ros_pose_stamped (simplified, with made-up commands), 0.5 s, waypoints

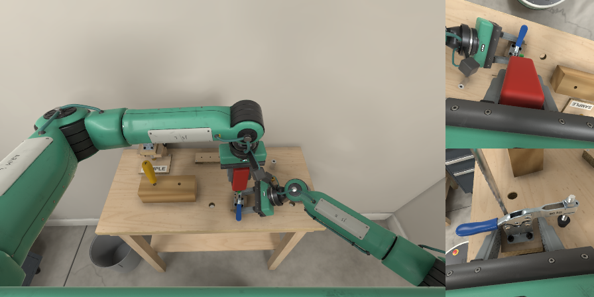R 479 -55 17, 7 86 -50, 100 -8 0, 56. L 469 -48 205, 0 1 -100, -11 99 1, 42. Base. Head 0 50. Camera 133 -1 731, 64 0 -77, 0 -100 0
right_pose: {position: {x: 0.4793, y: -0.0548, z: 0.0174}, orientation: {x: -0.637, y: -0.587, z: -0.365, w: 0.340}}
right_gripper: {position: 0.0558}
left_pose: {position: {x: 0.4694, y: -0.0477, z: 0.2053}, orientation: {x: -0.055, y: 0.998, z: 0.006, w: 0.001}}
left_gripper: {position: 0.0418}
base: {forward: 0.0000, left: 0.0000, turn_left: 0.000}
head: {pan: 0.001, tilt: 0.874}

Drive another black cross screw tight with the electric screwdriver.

right_pose: {position: {x: 0.4792, y: -0.0551, z: 0.0176}, orientation: {x: -0.635, y: -0.587, z: -0.371, w: 0.340}}
right_gripper: {position: 0.0456}
left_pose: {position: {x: 0.4686, y: -0.0501, z: 0.1945}, orientation: {x: -0.061, y: 0.998, z: 0.005, w: 0.001}}
left_gripper: {position: 0.0318}
base: {forward: -0.0006, left: -0.0005, turn_left: 0.000}
